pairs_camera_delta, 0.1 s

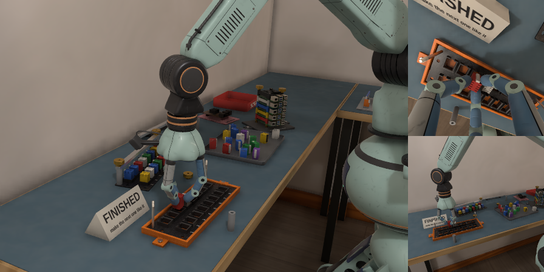R -51 123 887, -5 94 33, 46 -28 84, 17, tips 0 -17 146, 15 8 146, -13 8 147. Base. Camera 465, 5 -94 -34

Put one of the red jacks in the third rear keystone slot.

position x=+1 y=+5 z=+2 rotation rx=+0.0 ry=+0.9 rz=+0.3 grip=-15 thumb thumb_x=+0 thumb_y=+6 thumb_z=-3 index index_x=-10 index_y=-4 index_z=-5 middle middle_x=+11 middle_y=-6 middle_z=-5
